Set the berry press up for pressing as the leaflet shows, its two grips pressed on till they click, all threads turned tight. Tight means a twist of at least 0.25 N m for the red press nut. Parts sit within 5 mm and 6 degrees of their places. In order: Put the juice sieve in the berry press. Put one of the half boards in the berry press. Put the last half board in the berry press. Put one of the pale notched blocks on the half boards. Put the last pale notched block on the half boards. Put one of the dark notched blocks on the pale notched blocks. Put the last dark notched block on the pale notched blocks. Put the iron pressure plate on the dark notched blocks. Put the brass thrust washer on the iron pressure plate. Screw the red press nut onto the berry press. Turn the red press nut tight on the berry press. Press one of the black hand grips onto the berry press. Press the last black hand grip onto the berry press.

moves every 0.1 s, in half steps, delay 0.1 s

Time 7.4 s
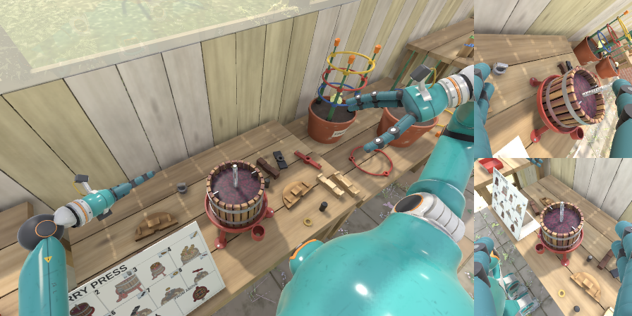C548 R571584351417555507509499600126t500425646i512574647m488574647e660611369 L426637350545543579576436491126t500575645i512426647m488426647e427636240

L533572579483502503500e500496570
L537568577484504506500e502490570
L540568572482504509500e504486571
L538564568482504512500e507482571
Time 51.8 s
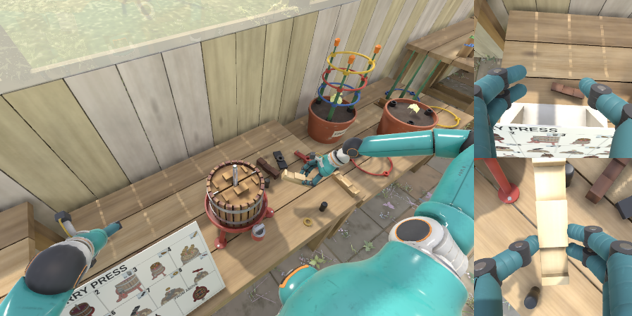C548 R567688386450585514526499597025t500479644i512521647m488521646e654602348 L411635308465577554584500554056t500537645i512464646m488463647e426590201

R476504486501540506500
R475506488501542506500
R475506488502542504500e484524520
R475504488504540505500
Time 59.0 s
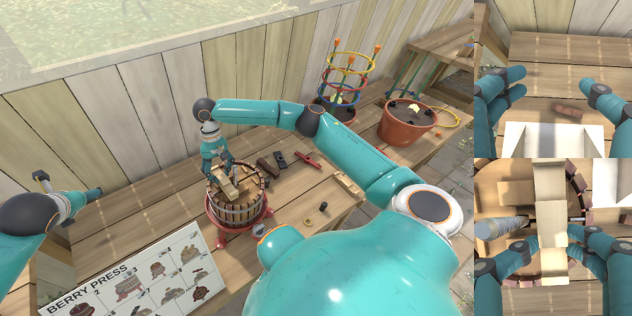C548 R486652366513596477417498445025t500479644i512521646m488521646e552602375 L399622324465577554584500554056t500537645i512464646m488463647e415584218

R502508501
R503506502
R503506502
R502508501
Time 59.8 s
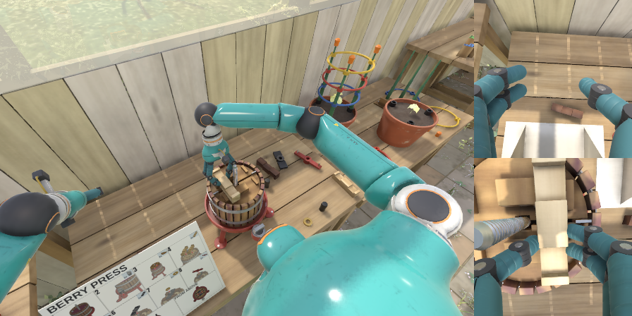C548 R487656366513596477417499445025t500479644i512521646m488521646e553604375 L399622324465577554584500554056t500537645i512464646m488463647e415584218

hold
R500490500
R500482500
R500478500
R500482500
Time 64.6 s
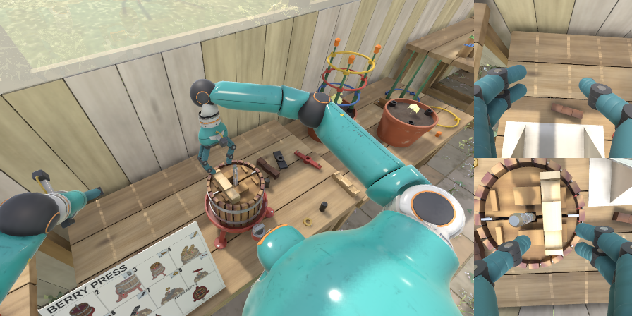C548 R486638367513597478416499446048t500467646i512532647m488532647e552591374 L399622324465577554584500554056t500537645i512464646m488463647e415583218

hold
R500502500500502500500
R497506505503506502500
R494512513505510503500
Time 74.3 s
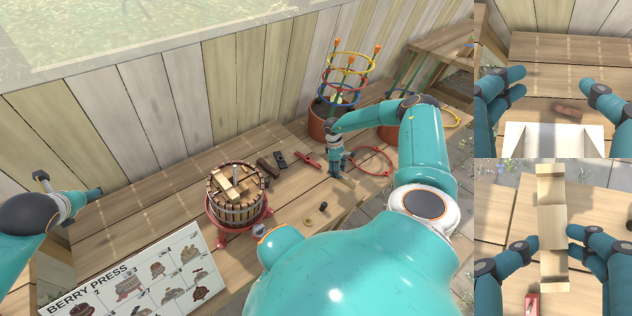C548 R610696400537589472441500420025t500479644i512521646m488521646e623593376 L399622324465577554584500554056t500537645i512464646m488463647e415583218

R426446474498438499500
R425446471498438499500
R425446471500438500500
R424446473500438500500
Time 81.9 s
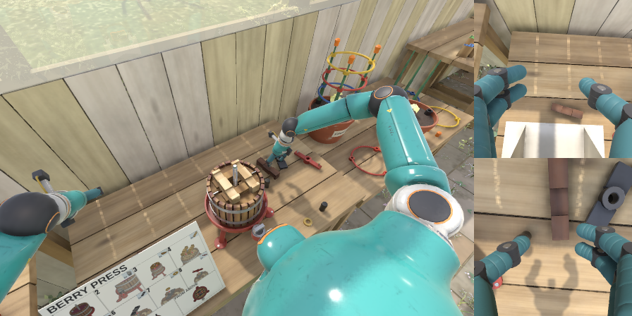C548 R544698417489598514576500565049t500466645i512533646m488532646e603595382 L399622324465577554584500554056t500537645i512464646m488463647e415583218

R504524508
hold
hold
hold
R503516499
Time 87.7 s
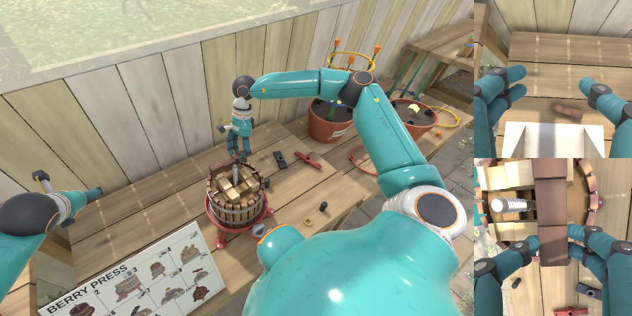C548 R501645382492597476447516583025t500479645i512521646m488521647e578580380 L399622324465577554584500554056t500537645i512464646m488463647e415583218

R496516495
R498512499502500501500
hold
R499502502506500502500
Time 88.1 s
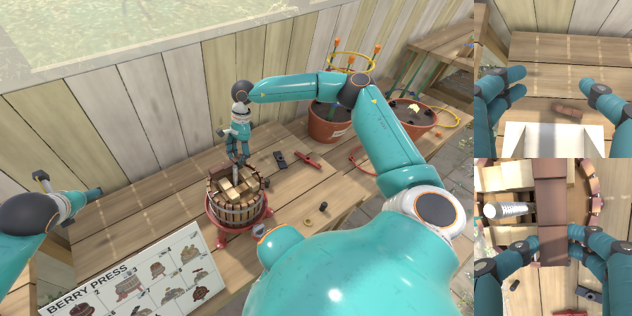C548 R501648381492597477447516583025t500479645i512521646m488521647e577582380 L399622324465577554584500554056t500537645i512464646m488463647e415583218

R499502497515500506500
R503502492524500511500
R504500491523500506500
R500498493518500498500
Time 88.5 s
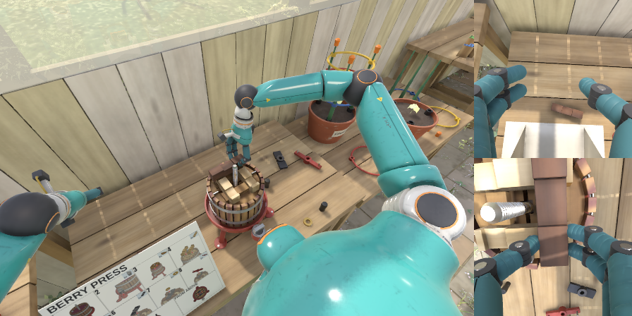C548 R501649380488599491446501584025t500479645i512521646m488521647e581578380 L399622324465577554584500554056t500537645i512464646m488463647e415583218

R499498497511500495500
R503500499
R503502502
R502504501
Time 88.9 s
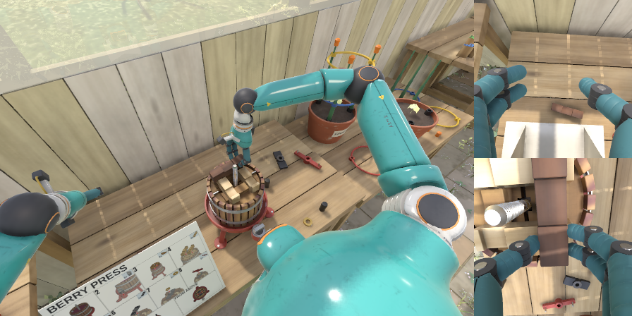C548 R501649380490599495446499584025t500479645i512521646m488521647e580577379 L399622324465577554584500554056t500537645i512464646m488463647e415583218

R500504500
R498504499
R498504499
R500504500
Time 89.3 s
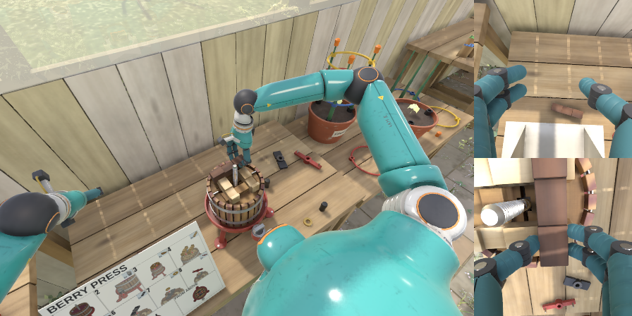C548 R501650380490599495446499584025t500479645i512521646m488521647e580577379 L399622324465577554584500554056t500537645i512464646m488463647e415583218

R502502501
R503500502499500502500
R503502502498500503500
R503504502496500507500
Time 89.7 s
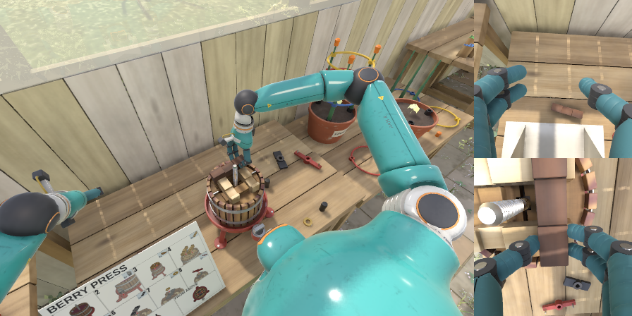C548 R501650380489599495446499584025t500479645i512521646m488521647e581578380 L399622324465577554584500554056t500537645i512464646m488463647e415583218

R503506502494500508500
R503504502494500508500
R500502500
R500500500498500503500
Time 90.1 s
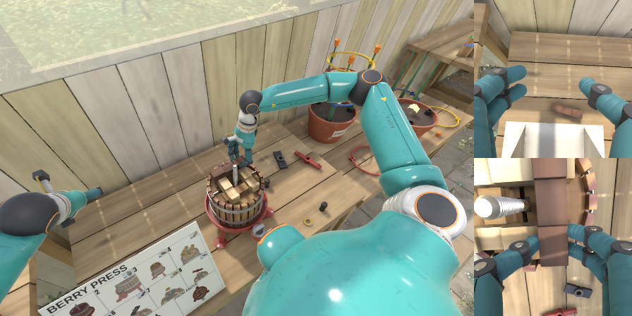C548 R502651381484598491446499584025t500479645i512521646m488521647e584580381 L399622324465577554584500554056t500537645i512464646m488463647e415583218

hold
hold
R500504500
R500510500t500519492i500484494m500484494
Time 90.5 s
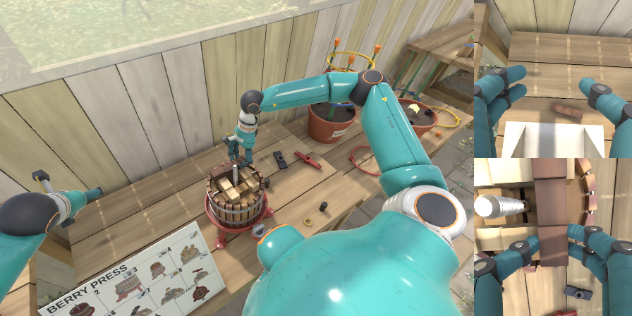C548 R502651381483598491446499584025t500479645i512521646m488521647e584580381 L399622324465577554584500554056t500537645i512464646m488463647e415583218

Rt500507498i500494498m500494498
Rt500499500i500501500m500501500
Rt500498500i500502500m500502500
Rt500497500i500503500m500503500
Rt500497500i500503500m500503500
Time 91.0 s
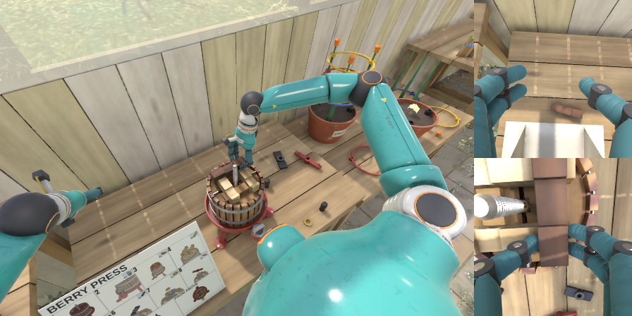C548 R502652380483598491446499584030t500476645i512524647m488523647e584581381 L399622324465577554584500554056t500537645i512464646m488463647e415583218

Rt500497500i500503500m500503500
Rm500504500
Rt500499500
hold
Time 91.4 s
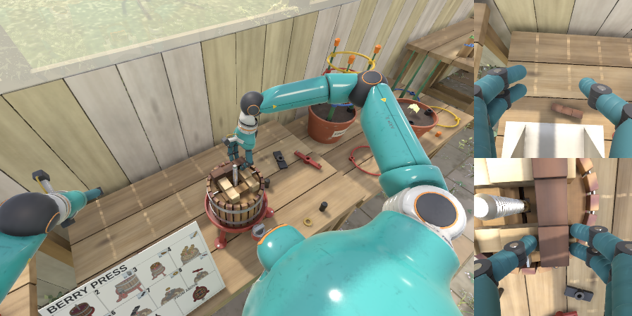C548 R502652380483598491446499584036t500473645i512527647m488527646e584581381 L399622324465577554584500554056t500537645i512464646m488463647e415583218

hold
Rm500499500 Li500499500
Rm500499500 Lt500511502i500489502m500490501
Lt500533499i500467499m500468499
Rt500499500 Lt500552489i500447489m500450490
Lt500550482i500448482m500450484
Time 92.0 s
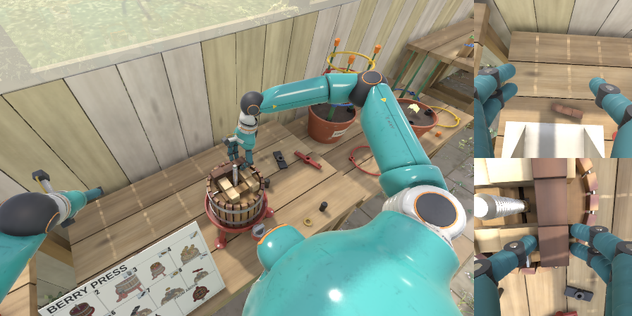C548 R502652380483598491446499584036t500473645i512527647m488527646e584581381 L399622324465577554584500554115t500567645i512434647m488435647e415583218

Lt500534482i500464482m500463482
Lt500517487i500482488
Lt500508493
hold
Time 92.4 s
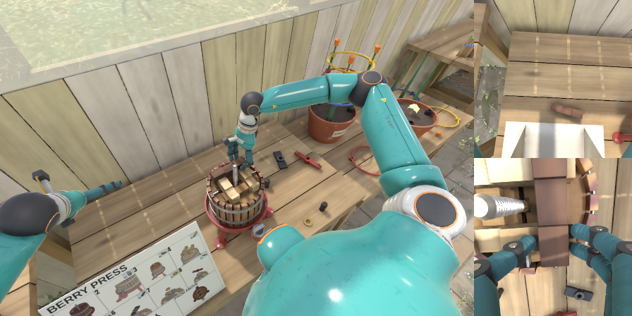C548 R502652380483598491446499584037t500473645i512527647m488527646e584581381 L399622324465577554584500554126t500600628i512399629m488399630e415583218

Lt500502498
R502484501t500499500
R504460501
R527456511496510509500e547478495
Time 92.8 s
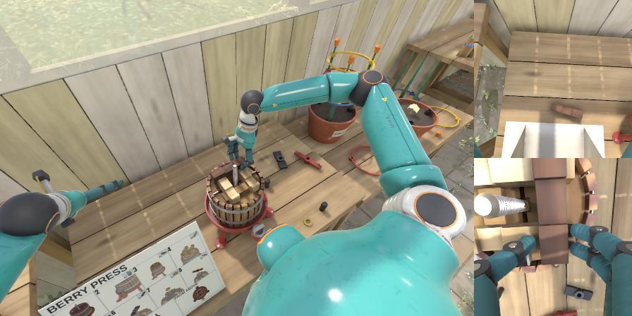C548 R502648381483598491446499584037t500472645i512527647m488527646e585579380 L399622324465577554584500554126t500602626i512399629m488398629e415583218

R558472525488524521500e600492495
R586496537484536530500e642514490
R600516541483540537500e658526477
R605534542485542540500e658530459
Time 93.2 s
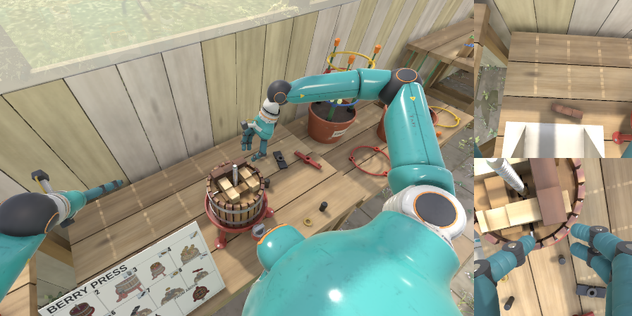C548 R518647387461591488467499595038t500472645i512527647m488527646e612580378 L399622324465577554584500554126t500602626i512399629m488398629e415583218

R605538542489542541500
R603534541494542542500m500501500
R600536538494542542500
R586532534498536535500
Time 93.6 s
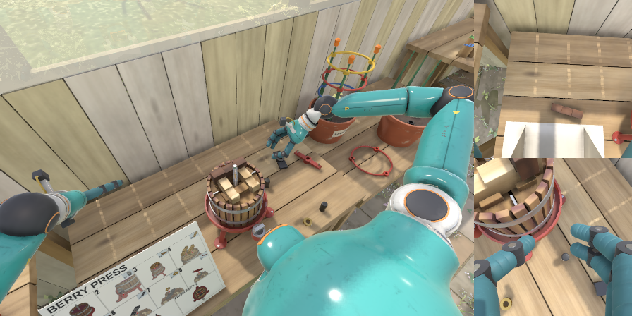C548 R539654395432574499499500600038t500472645i512527647m488527646e640585364 L399622324465577554584500554126t500602626i512399629m488398629e415583218

R566524528502528526500
R538514516502516516500
R514506507
hold
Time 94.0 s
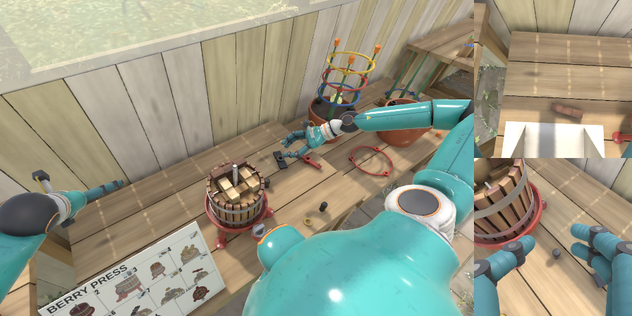C548 R548657399424564510512500599038t500472645i512527647m488527646e647585357 L399622324465577554584500554126t500602626i512399629m488398629e415583218

R500500500500500500500
hold
hold
B500500495
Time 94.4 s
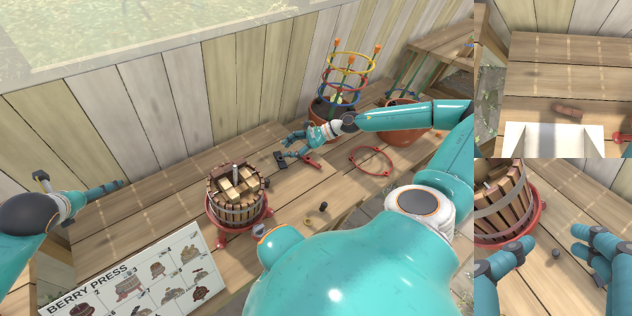C548 R548657399424564510513500599038t500472645i512527647m488527646e648585357 L399622324465577554584500554126t500602626i512399629m488398629e415583218

B500499484
B500499468
B501499453
B501498441
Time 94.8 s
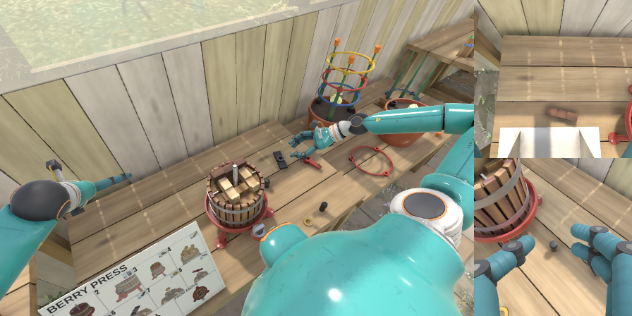C548 R560657398425564516521500598038t500472645i512527647m488527646e655585348 L405622336470577557588500547126t500602626i512399629m488398629e411583229

B501498433
B501498430
R500500500 B501498430
B501497434
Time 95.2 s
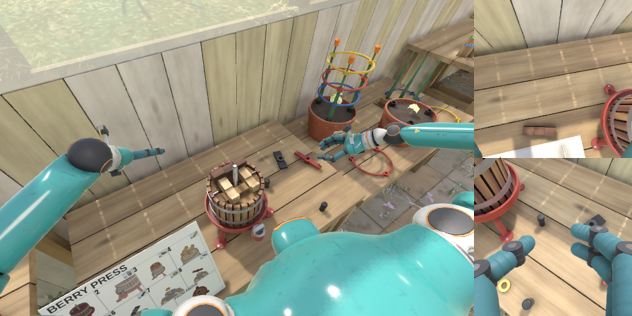C548 R588657393430564531541500591038t500472645i512527647m488527646e671585325 L424622364482577562596500528126t500602626i512399629m488398629e408584258

B501498442
B500499454
B500499468
B500499485
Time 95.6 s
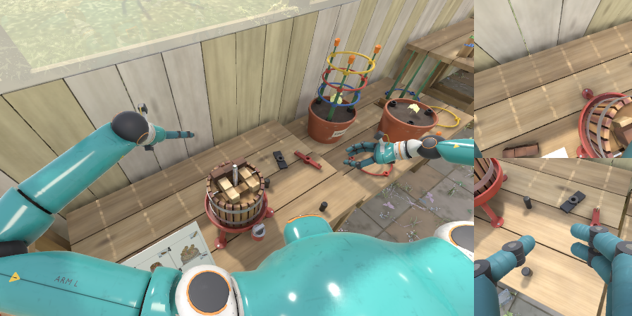C548 R606657386435564541553500585038t500472645i512527647m488527646e679585306 L440622381491577564599500514126t500602626i512399629m488398629e409584279

hold
hold
hold
hold
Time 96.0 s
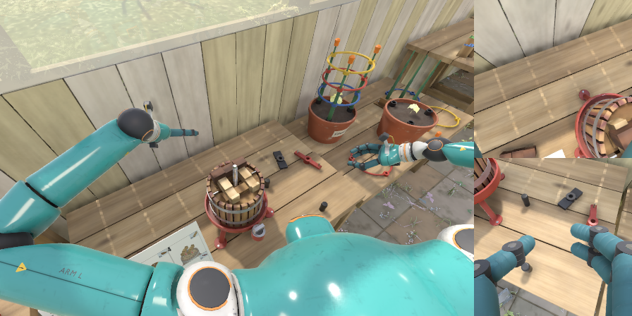C548 R607657386435564541554500584038t500472645i512527647m488527646e679585306 L441622382492577564599500513126t500602626i512399629m488398629e409583279

hold
L499516496500484500500t500498501i500502501m500502500
L497532491498468500500t500490509i500511507m500511506
L498548486498454500500t500488510i500513509m500513508
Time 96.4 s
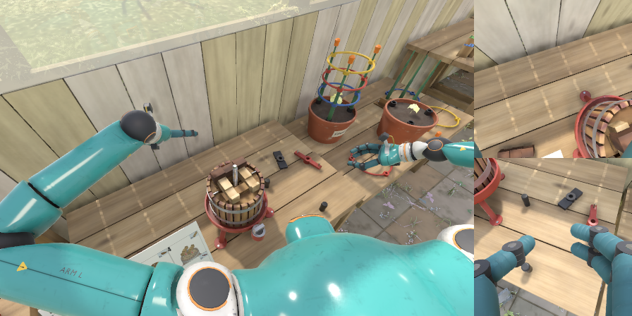C548 R607657386435564541554500584038t500472645i512527647m488527646e679585306 L440626381485577562597500524126t500600628i512402632m488403632e409585281

L496558483498442500500t500488510i500513508m500512508
L495564483498436498500t500496502i500502500m500503501
L495564483498436498500t500488507i500509504m500510506
L493562481498436498500t500497502i500502501m500502501
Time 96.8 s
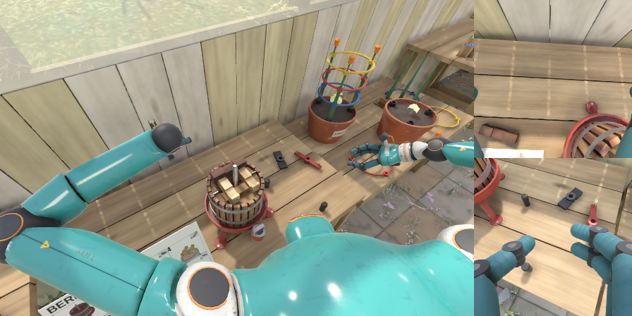C548 R607657386435564541554500584038t500472645i512527647m488527646e679585306 L439639377460578548577500564126t500588637i512413638m488413638e411591293

L493560481498434498500t500489506i500510505m500509504
L491560478498434498500t500481508i500516507m500515506e523536558
L491560478498436498500t500501500i500498499m500498500e523534550
L489560476498436498500t500495503i500504503m500504503e524526544
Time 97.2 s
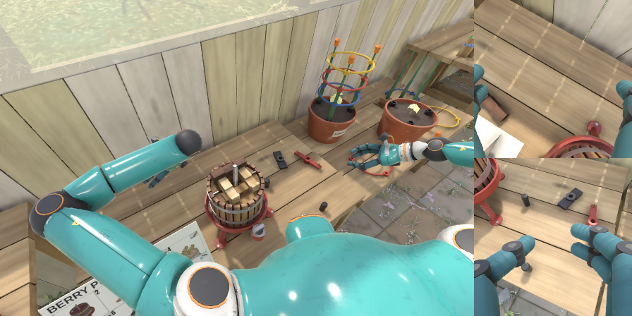C548 R607657386435564541554500584038t500472645i512527647m488527646e679585306 L436652372444579524538500592126t500574644i512424643m488424643e416599305

L488560474498436498500t500511495i500492497m500493497e522510540
L488556474500436498500t500508496i500494498m500495498e521494534
L488556472500436498500m500494497e521490532
L486552472501436496500e519494523
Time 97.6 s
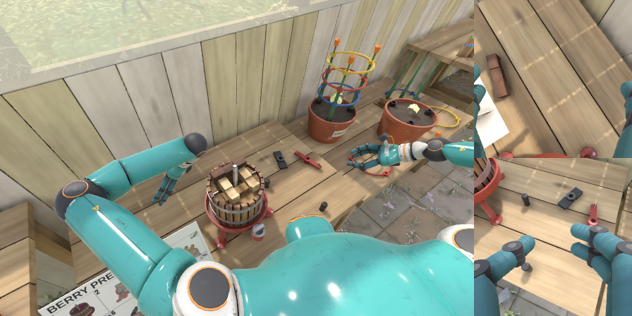C548 R607657386435564541554500584038t500472645i512527647m488527646e679585306 L434664365440580495492500600126t500585640i512416641m488417641e421600313

L483554469501436496500e513500518
L483552467501436496500e506510511
L481552465500436498500
L479550464500436498500
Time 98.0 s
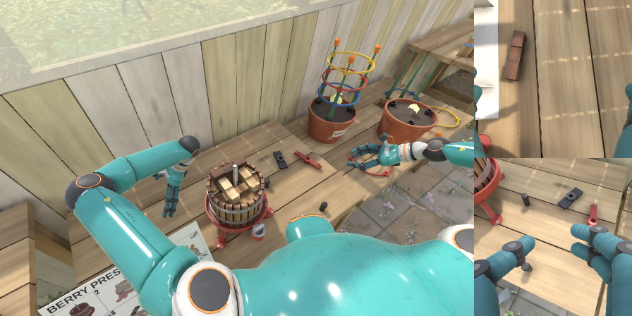C548 R607657386435564541554500584038t500472645i512527647m488527646e679585306 L430676357451581468446500584126t500586639i512415640m488415640e422602315

L479548462502436498500
L480548460502436498500
L478548458502438498500
L476548458502438498500
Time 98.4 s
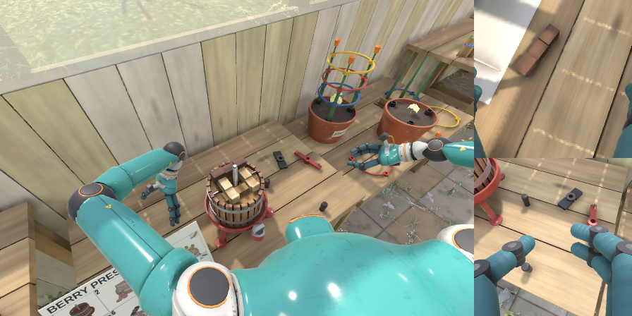C548 R607657386435564541554500584038t500472645i512527647m488527646e679585306 L426686348471582450413500550126t500586639i512415640m488415640e420609312

L476546458502438498500
L476546456502436498500
L476546456502436498500
L478544458504438501500
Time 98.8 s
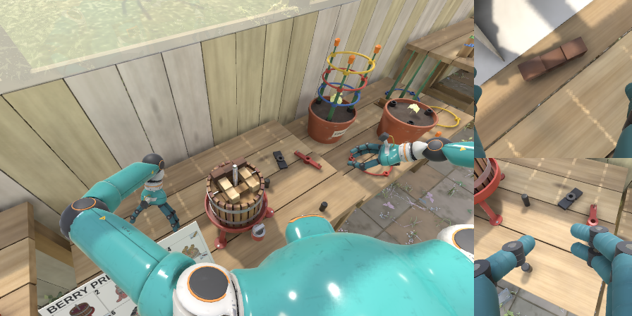C548 R607657386435564541554500584038t500472645i512527647m488527646e679585306 L421696339498583444400500504126t500586639i512415640m488415640e416613305

L478542460504442501500
L483534467502454500500
L488524476502468500500
L494512487500484500500
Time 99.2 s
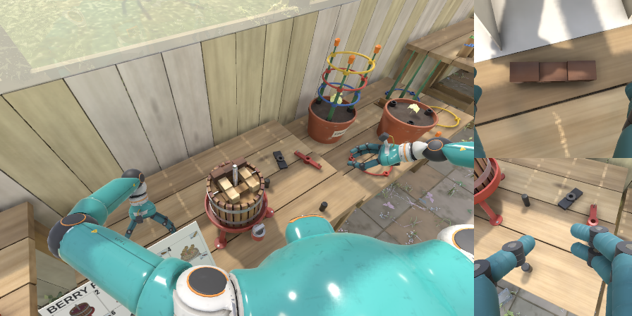C548 R607657386435564541554500584038t500472645i512527647m488527646e679585306 L418704332517584448405500469126t500586639i512415640m488415640e413616298

L497504495500494500500
hold
hold
L503518494
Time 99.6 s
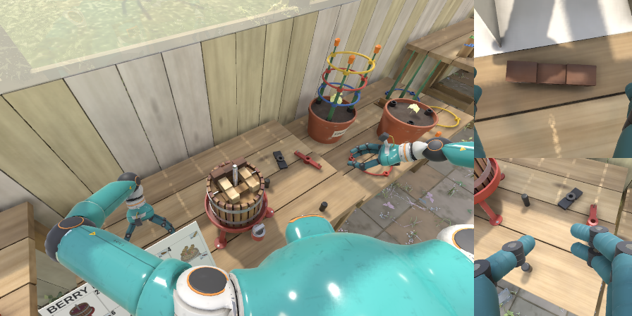C548 R607657386435564541554500584038t500472645i512527647m488527646e679585306 L418704331518584449406500467126t500586639i512415640m488415640e412616297

L506536489500502500500
L508544487
L505540491
L503534490
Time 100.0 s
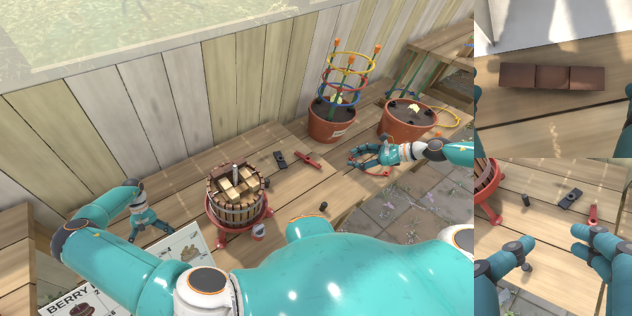C548 R607657386435564541554500584038t500472645i512527647m488527646e679585306 L419712329518584448405500468126t500586639i512415640m488415640e413620298

L503530490
L503528492
L503526492
L501516496
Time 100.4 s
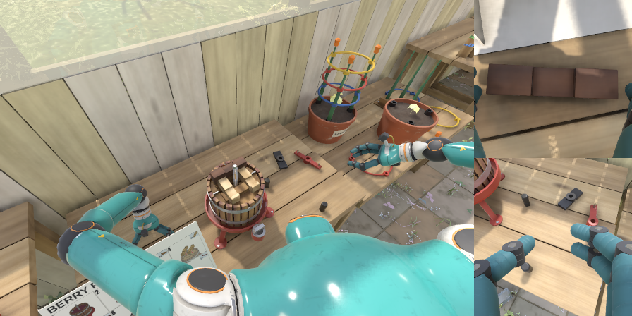C548 R607657386435564541554500584038t500472645i512527647m488527646e679585306 L420719327518584448405500468126t500586639i512415640m488415640e414624298

hold
hold
Lt500493504i500506503m500504502
Lt500485506i500514506m500511506
Lm500511506
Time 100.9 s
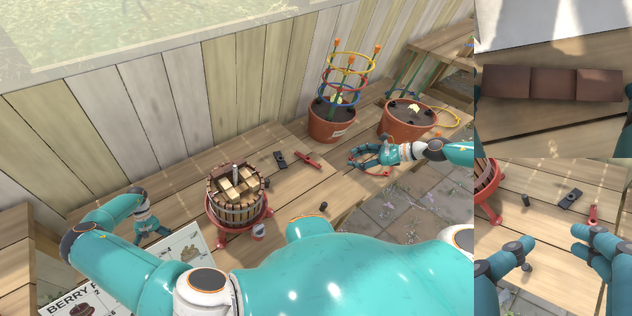C548 R607657386435564541554500584038t500472645i512527647m488527646e679585306 L420719327518584448405500468126t500583641i512418642m488417641e414624298

Li500510504m500510505
Lt500506498i500507503m500498499
Lt500500501i500512504m500501500
Lt500491504i500515505m500506502
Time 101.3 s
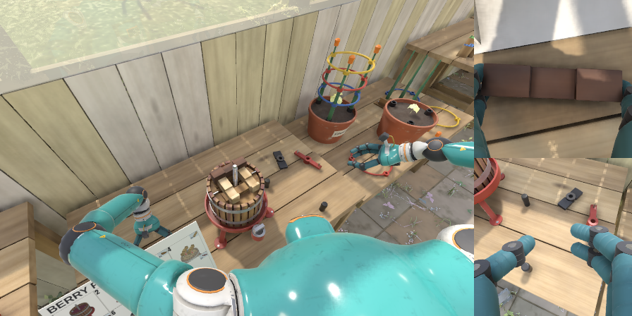C548 R607657386435564541554500584038t500472645i512527647m488527646e679585306 L420719327518584449405500468126t500578643i512427646m488424645e414624298

Lt500484506i500513504m500509503
L498500500t500480507i500518503m500515505
L489500504t500478507i500521502m500514505
L479500507t500479507
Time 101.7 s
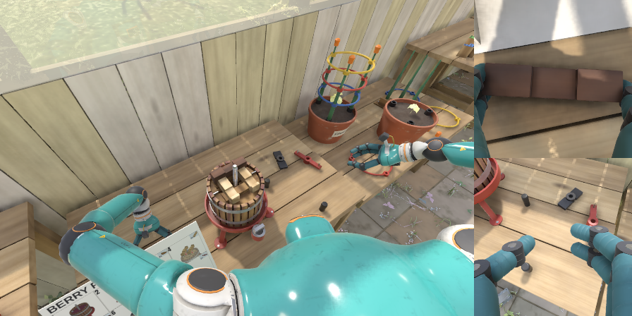C548 R607657386435564541554500584038t500472645i512527647m488527646e679585306 L419719327517584448405500468126t500576644i512428646m488427646e414624298

L468502509t500481507
L464504511500502498500t500483506i500520504m500513504
L464504511t500485505i500519504m500511504
L470504510t500489504i500514503m500508503
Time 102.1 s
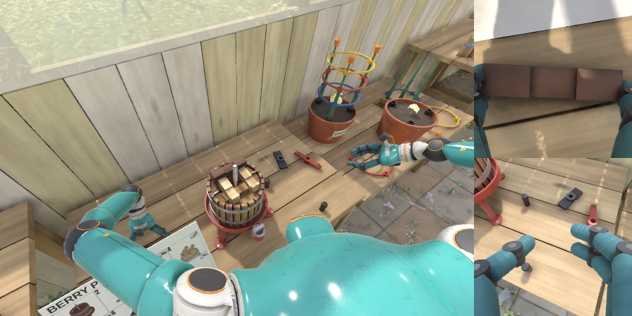C548 R607657386435564541554500584038t500472645i512527647m488527646e679585306 L413719329517584448405499468126t500576644i512428644m488426646e416626301

L483504505500500498500t500496501i500505501m500503501
Lt500501500i500499500m500499500
Lt500502500i500498500m500498500
Lt500503499i500497500m500497499
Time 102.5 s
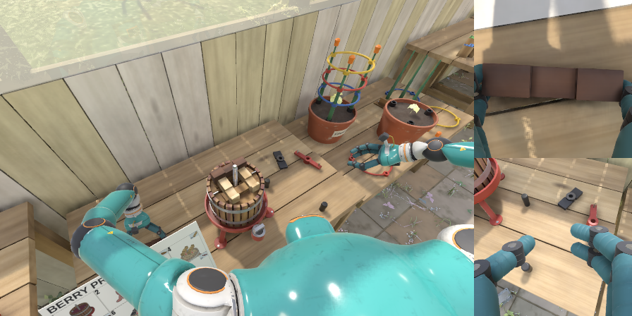C548 R607657386435564541554500584038t500472645i512527647m488527646e679585306 L410719330517584448405500468126t500578643i512426643m488424646e417627302

Lt500503498i500497500m500497498
Lt500509493i500487494m500490493
Li500490496m500492495
Lt500504497i500494497
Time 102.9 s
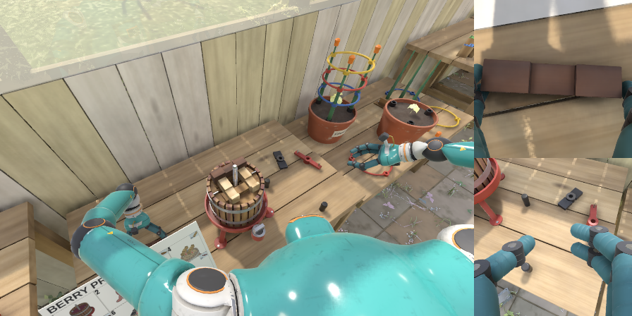C548 R607657386435564541554500584038t500472645i512527647m488527646e679585306 L410719330518584448405500468126t500585639i512417641m488418642e417627302

Lt500500501
hold
hold
hold
